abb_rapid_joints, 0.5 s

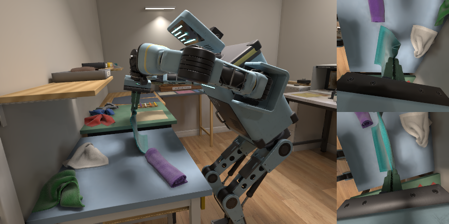R joints 125 26 -70 95 -93 94 -23, 561 -71 975, 20 22 -95, 98 0 20, 3. L joints 142 28 -93 94 99 -84 -24, 560 87 976, 20 -11 -97, 98 0 21, 4. Torso joints 311. Base. Camera 566 949 1162, -17 -95 -25, -98 19 -5
T_ROB_R: MoveAbsJ [124.9,26.4,-69.9,94.8,-92.8,94.5,-23.5], vmax, fine, tool0;
T_ROB_R: g_MoveTo 2.6;
T_ROB_L: MoveAbsJ [142.3,27.8,-92.7,94.5,98.9,-84.3,-23.6], vmax, fine, tool0;
T_ROB_L: g_MoveTo 4.0;
Set_torso [311.1];
Set_base [0.0,0.0,0.0];

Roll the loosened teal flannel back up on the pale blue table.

T_ROB_R: MoveAbsJ [125.1,26.1,-70.0,94.0,-93.3,94.2,-24.1], vmax, fine, tool0;
T_ROB_R: g_MoveTo 4.0;
T_ROB_L: MoveAbsJ [142.2,27.5,-92.7,93.8,98.4,-84.1,-24.1], vmax, fine, tool0;
T_ROB_L: g_MoveTo 3.9;
